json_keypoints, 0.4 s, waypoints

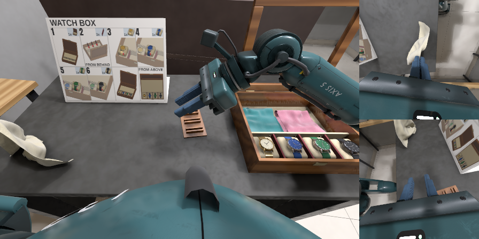R 369 31 177, -5 76 -65, 100 8 3, 28. L 283 442 207, -2 -4 -100, -97 22 0, 2. Base. Head 6 49. Camera 107 8 430, 66 7 -75, 10 -100 0
{"right": {"points": [374.9, -60.3, 255.0, 345.5, 29.0, 176.7, 393.2, 32.9, 177.9]}, "left": {"points": [284.9, 447.6, 326.5, 272.5, 444.7, 206.7, 293.7, 439.8, 206.5]}, "base": [0.0, 0.0, 0.000], "head": [0.100, 0.851]}

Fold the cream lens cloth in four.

{"right": {"points": [374.7, -60.4, 254.6, 345.3, 28.9, 176.3, 393.0, 32.8, 177.5]}, "left": {"points": [290.2, 433.1, 342.2, 277.8, 429.9, 222.4, 299.1, 425.7, 222.3]}, "head": [0.101, 0.851]}
